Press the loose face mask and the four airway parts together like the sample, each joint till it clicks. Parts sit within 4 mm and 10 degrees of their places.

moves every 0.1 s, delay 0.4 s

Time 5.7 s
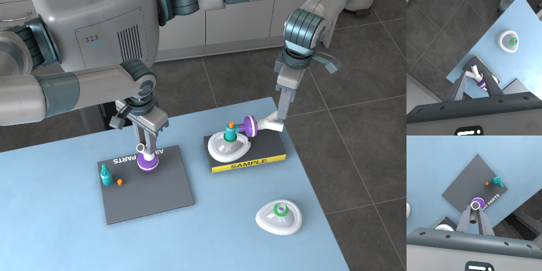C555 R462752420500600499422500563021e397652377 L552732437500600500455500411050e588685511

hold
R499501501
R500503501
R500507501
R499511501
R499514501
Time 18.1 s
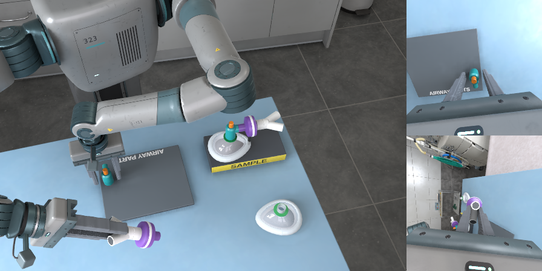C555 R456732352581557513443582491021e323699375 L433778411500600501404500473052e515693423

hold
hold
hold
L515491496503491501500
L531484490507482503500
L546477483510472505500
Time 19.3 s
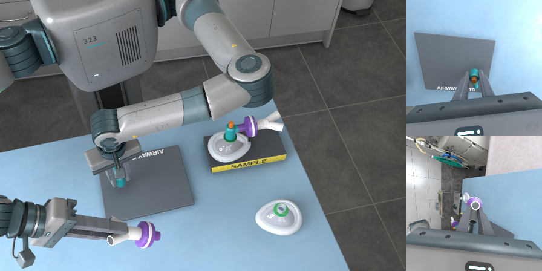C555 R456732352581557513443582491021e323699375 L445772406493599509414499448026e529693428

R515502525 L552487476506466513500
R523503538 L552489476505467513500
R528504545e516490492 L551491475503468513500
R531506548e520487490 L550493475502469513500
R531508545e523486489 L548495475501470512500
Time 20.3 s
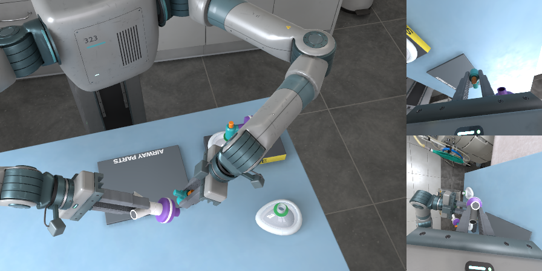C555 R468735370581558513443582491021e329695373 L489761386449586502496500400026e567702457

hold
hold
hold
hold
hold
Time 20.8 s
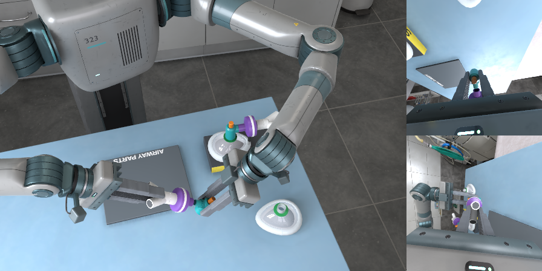C555 R474738376581558513443582491021e335693370 L499760380442581491516500401026e573706464

L498499501
hold
hold
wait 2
R501500502
R503501502
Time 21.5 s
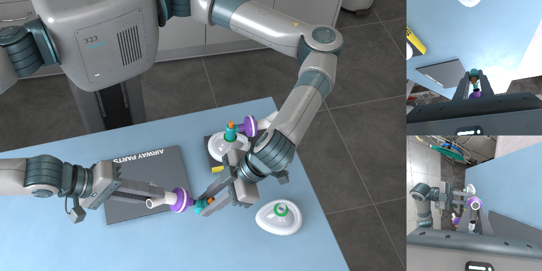C555 R474738376581557513443582491021e335693370 L498760380443581491516500401026e573706464

R507504503499500500500
R510507503
R513509504
R514509504
R514509504 L500499502500500501500
R513508503
R515510504 L497497501499500502500
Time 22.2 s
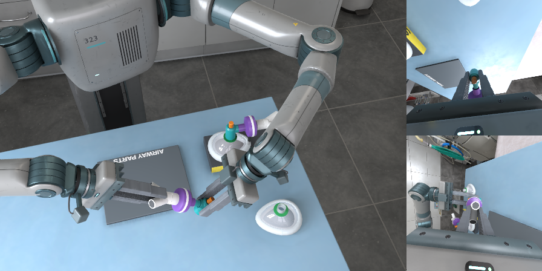C555 R476739377581558513443582491021e337692369 L498760380443581491516500401026e573706464

R516511504 L495495501499500503500
R514510504e518498494
Re515499495
hold
hold
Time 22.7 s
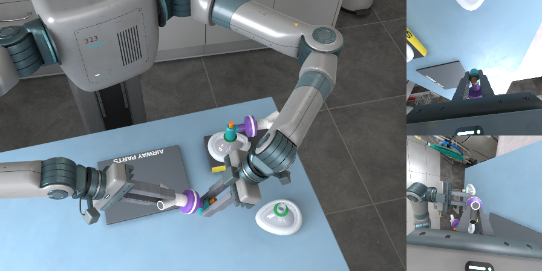C555 R480742377581558513443582491021e342693367 L500762380443582491516500401026e573707465

hold
R502501502 L488491499499501502500
R495496501 L488491499499501501500
R490493500
R489492500 L492493500500500500500
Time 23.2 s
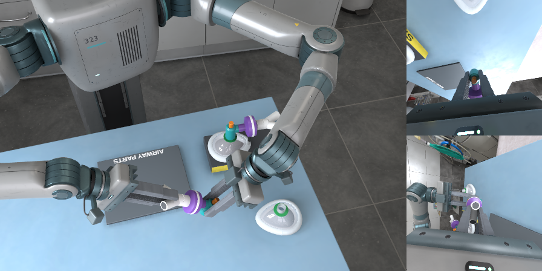C555 R482743378581558513443582490021e343692367 L501762381443581491517500401026e574707466

L496496501
R496496501
hold
hold
R498498501500500500540
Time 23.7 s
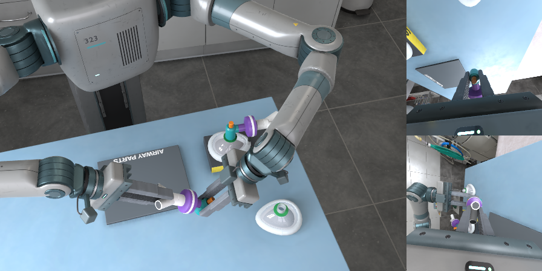C555 R478741377581558512443582491021e340692368 L498760380443581491516500401026e573706464

R498498501500500500540
R499498501500500500531
hold
R498498501 L503499501500500499500
R489492500 L517498502500501495500e499489499
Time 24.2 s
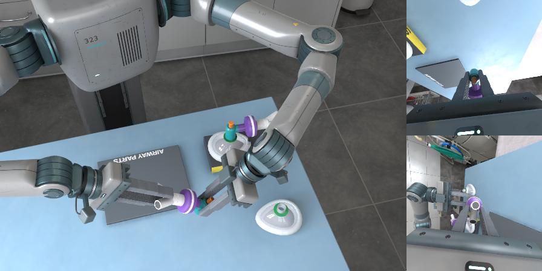C555 R478741377581558512443582491047e339692368 L498760380443581491516500401026e572706464

R478484498500500500540 L535496503501501489500
R466477495500500500540 L552494505502502483500
R459475493500500500535 L562494506503502478500
R460478492 L567496506504502476500e496471500
R467484492 L569497505504502474500
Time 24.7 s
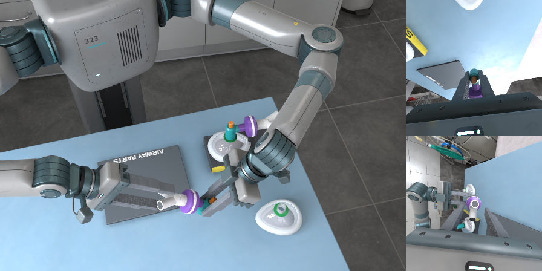C555 R476739377581558512443582491078e338692369 L501761380445583491516500401026e573705464

R479491495 L570499505504501474500
L569501505503502475500
L562504505502501478500
L552506504502501483500e497491499
L533504503501501489500
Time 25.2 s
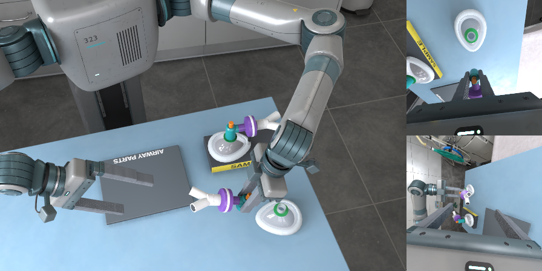C555 R461731373581557512443582491128e323694376 L527759382473596497513500401026e572694466

hold
hold
hold
hold
hold
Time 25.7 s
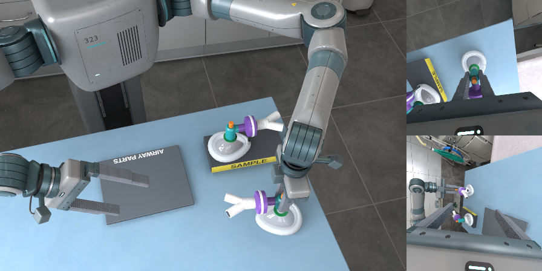C555 R460731373581558512443582491128e321695377 L549761383498600500511500401026e572688466

L500501501
L500503501
L500507501
L500510501
L500512502
L500513502
L500513502
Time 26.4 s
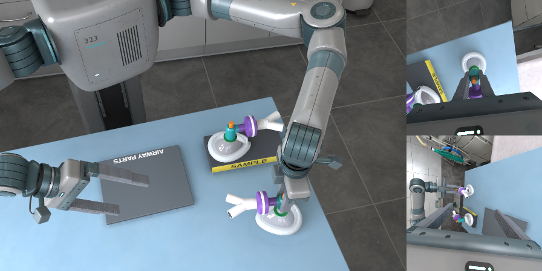C555 R459731373581558512443582491128e321695377 L549761383499600500511500401026e571688466

L500513501
L500518501
L500522501
R502500499 L500523502
L500520502
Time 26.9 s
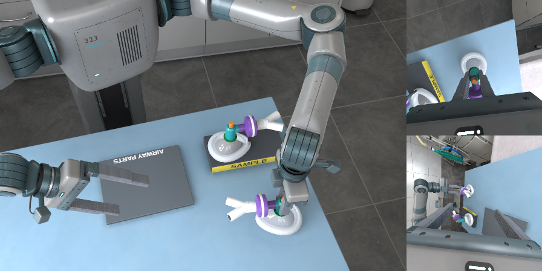C555 R459731373581558512443582491128e321695377 L549766383500600500511500401026e572691466

L500508502
L500496502e499495500
L500493502
hold
hold
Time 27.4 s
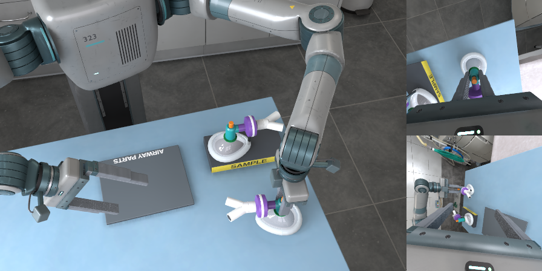C555 R459730373581558512443582491128e322695377 L549766383500600499511499401026e572691465

hold
hold
hold
hold
L500503501
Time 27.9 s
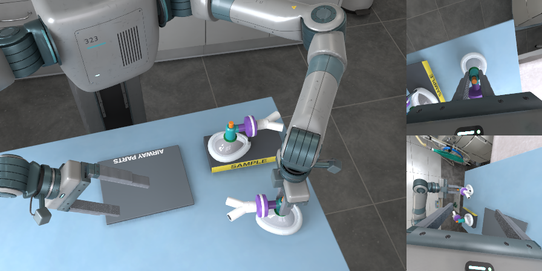C555 R460731372581558512443582491128e321695377 L549765383499600500511500401026e572690466

L500506501
hold
hold
hold
L500501501500500500536
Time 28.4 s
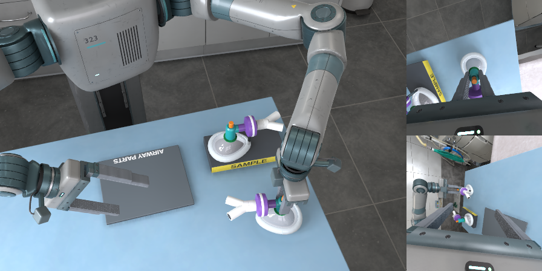C555 R460731372581558512443582491128e321695377 L549765383499600500511500401026e572690466

hold
hold
hold
L500496502
L500482502
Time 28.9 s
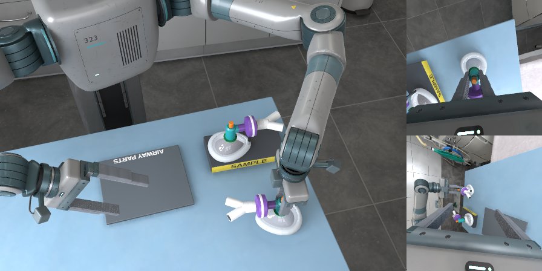C555 R459730372581558512443582491128e321695377 L549766383500600500511500401041e572690466

L500464502500500500540
L500447501499500500540
L500440501500500500540e492471501
L500442501500500500525
L500450501
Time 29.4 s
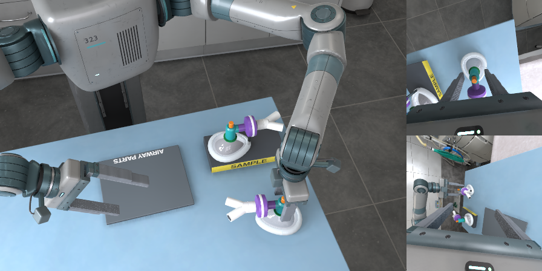C555 R460731372581558512443582491128e321695377 L549764383500600500511500401063e572690466

L500467502
hold
hold
hold
L500499501
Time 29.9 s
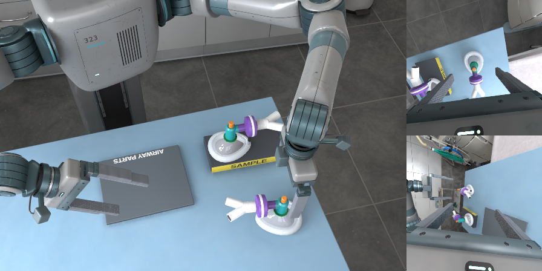C555 R459730372581558512443582491128e321695377 L549741383500600500511500401128e569679467

hold
hold
hold
hold
hold
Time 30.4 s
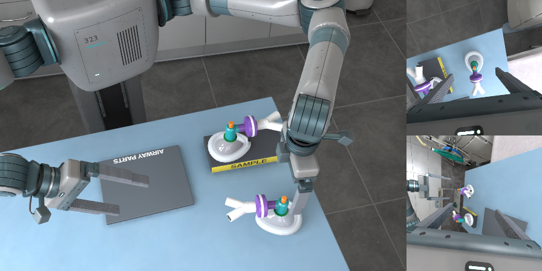C555 R460731372581558512443582491128e321695377 L549739383500600500511500401128e569677467

hold
hold
hold
hold
hold
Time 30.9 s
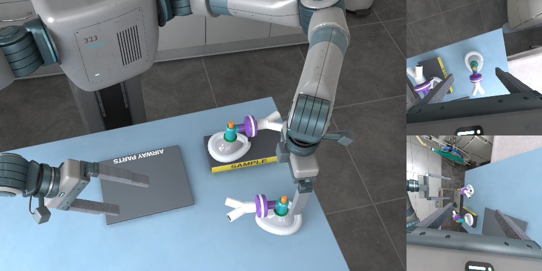C555 R460731372581558512443582491128e321695377 L549739383500600500511500401128e569677467

done
